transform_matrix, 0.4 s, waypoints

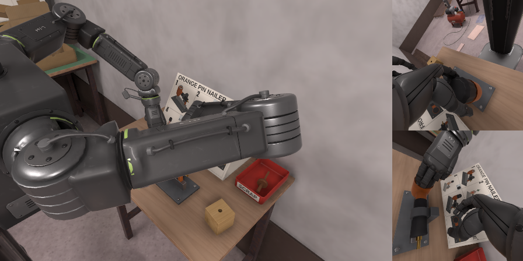R 482 -29 216, 1 0 -100, 64 77 1, 31, tips 12 18 104, 20 61 105, 5 61 105, -8 34 55, -18 33 50. L 433 122 192, 9 25 -96, 36 89 27, 71, tips 12 2 105, 20 -81 105, 6 -81 106, -8 -34 55, -18 -32 50. Base. Camera 32 -501 795, 55 55 -63, 71 -70 1
right matrix: -0.770 0.638 0.006 0.482 0.638 0.770 0.003 -0.029 -0.003 0.006 -1.000 0.216; gripper: 0.031; thumb: 0.012 0.018 0.104; index: 0.020 0.061 0.105; middle: 0.005 0.061 0.105; ring: -0.008 0.034 0.055; little: -0.018 0.033 0.050
left matrix: -0.928 0.361 0.095 0.433 0.373 0.893 0.252 0.122 0.006 0.269 -0.963 0.192; gripper: 0.071; thumb: 0.012 0.002 0.105; index: 0.020 -0.081 0.105; middle: 0.006 -0.081 0.106; ring: -0.008 -0.034 0.055; little: -0.018 -0.032 0.050
base: 0.000 0.000 0.000

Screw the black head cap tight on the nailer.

right matrix: -0.770 0.638 0.006 0.482 0.638 0.770 0.002 -0.029 -0.003 0.005 -1.000 0.217; gripper: 0.030
left matrix: -0.775 -0.609 -0.167 0.433 -0.632 0.748 0.202 0.123 0.002 0.262 -0.965 0.192; thumb: 0.013 0.002 0.105
